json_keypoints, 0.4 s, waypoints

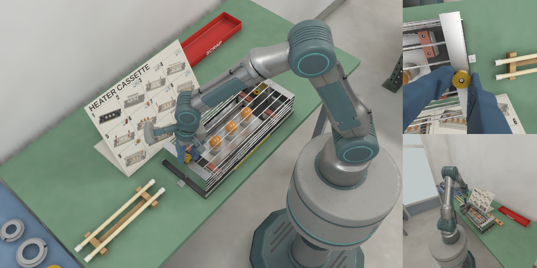R 415 357 130, 5 11 -99, 41 90 13, 28. Base. Camera -171 858 1347, 41 -41 -82, -72 -69 -2
{"arm": {"points": [408.9, 343.6, 248.8, 405.6, 335.6, 126.8, 425.4, 378.9, 132.8]}, "base": [0.0, 0.0, 0.000]}

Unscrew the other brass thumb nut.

{"arm": {"points": [410.8, 343.0, 248.5, 413.3, 339.5, 127.0, 392.5, 372.3, 131.9]}, "base": [0.2, 0.0, 0.000]}
